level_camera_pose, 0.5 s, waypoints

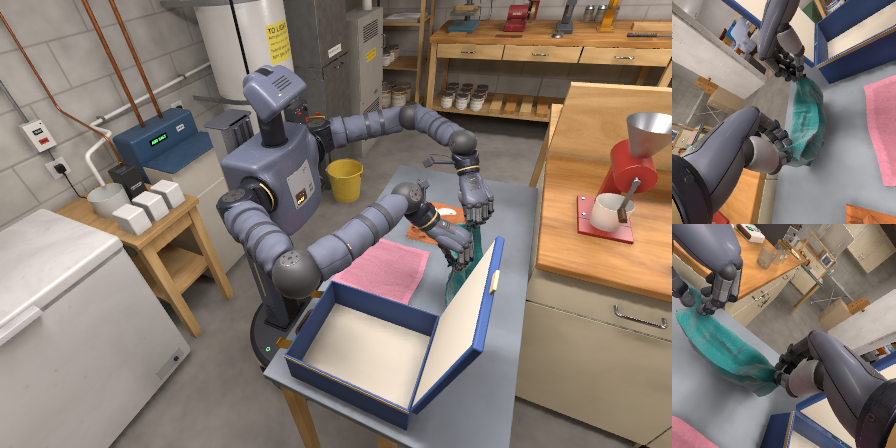R 245 658 612, 11 99 -6, 92 -13 -36, 0, tips 17 41 123, 21 56 125, 4 55 125, -12 51 122, -28 54 109. L 323 659 754, 11 99 -6, -5 7 100, 3, tips 14 -39 123, 21 -57 125, 4 -58 125, -13 -53 122, -28 -54 110. Base. Camera 854, -6 64 77, 100 9 0
R561665403511599494592487464000t500500500i500500500m500500500r500500500l500500500 L581665439511599494495507600003t500500500i500500500m500500500r500500500l500500500 B500500500

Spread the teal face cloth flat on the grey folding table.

R565654400515599492594484472000t499507497i499496499m500499499 L584654437515599492484510598000t502492497i500504498m500503499
